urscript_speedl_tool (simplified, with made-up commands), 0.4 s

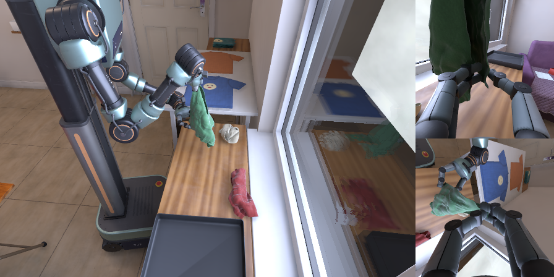R -35 453 851, 6 70 72, 14 -72 68, 0, tips 0 -1 143, 12 0 146, -12 4 147. L -71 690 874, 40 4 -92, -92 0 -40, 8, tips 0 13 145, 12 -13 147, -12 -13 147. Base. Camera 846, 1 66 75, 100 -1 0

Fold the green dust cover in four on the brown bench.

right: speedl(in_tool([0.000, 0.000, 0.000, 0.00, 0.00, 0.00]), a=5)
right: rq_move(255)
right: set_thumb([0.000, 0.000, 0.000])
right: set_index([0.000, 0.000, 0.000])
right: set_middle([0.000, 0.000, 0.000])
left: speedl(in_tool([0.000, 0.000, 0.000, 0.00, 0.00, 0.00]), a=5)
left: rq_move(255)
left: set_thumb([0.000, -0.015, 0.000])
left: set_index([0.000, 0.018, 0.000])
left: set_middle([0.000, 0.017, 0.000])
set_base([0.000, 0.000, 0.000])
